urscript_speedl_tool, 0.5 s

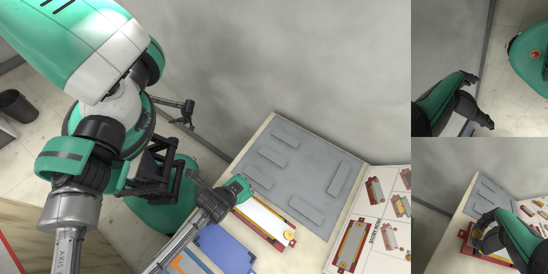R 64 660 176, -1 100 0, 74 0 67, 20, tips 15 29 124, 24 64 125, 6 64 125, -10 41 57, -22 41 52. L -203 969 679, -80 60 9, -57 -69 -44, 96, tips 15 12 123, 21 -106 124, 4 -106 125, -13 -107 122, -28 -104 102. Base. Camera 1574, -3 86 51, 100 4 0

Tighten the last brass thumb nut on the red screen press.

speedl(in_tool([-0.003, 0.001, 0.000, 0.00, 0.00, 1.73]), a=5) # right
rq_move(244) # right
set_thumb([0.000, 0.000, 0.000]) # right
set_index([0.000, 0.000, 0.000]) # right
set_middle([0.000, -0.002, 0.000]) # right
set_ring([-0.002, 0.002, -0.002]) # right
set_little([0.000, 0.000, 0.000]) # right
speedl(in_tool([0.000, 0.000, 0.000, 0.00, 0.00, 0.00]), a=5) # left
rq_move(0) # left
set_thumb([0.000, 0.000, 0.000]) # left
set_index([0.000, 0.000, 0.000]) # left
set_middle([0.000, 0.000, 0.000]) # left
set_ring([0.000, 0.000, 0.000]) # left
set_little([0.000, 0.000, 0.000]) # left
set_base([0.000, 0.000, 0.000])
